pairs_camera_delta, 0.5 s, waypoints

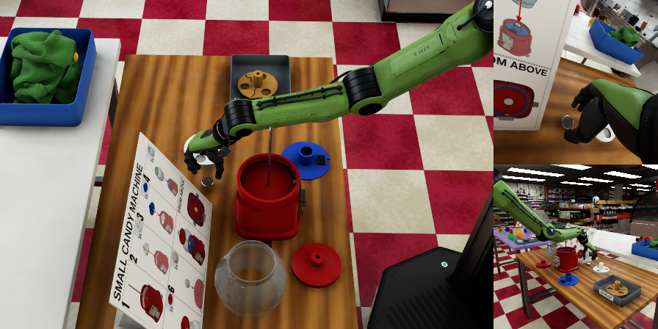R -99 16 1733, 7 71 70, -89 -27 37, 48, tips 15 15 124, 24 78 126, 6 78 126, -10 40 66. Base. Camera 1406, 1 -64 -77

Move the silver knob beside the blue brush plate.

position x=+0 y=+29 z=+33 rotation rx=-0.1 ry=-2.2 rz=-3.0 grip=-1 thumb thumb_x=+0 thumb_y=+0 thumb_z=+0 index index_x=+0 index_y=+0 index_z=+0 middle middle_x=+0 middle_y=-1 middle_z=+0 ring ring_x=+0 ring_y=+0 ring_z=+0
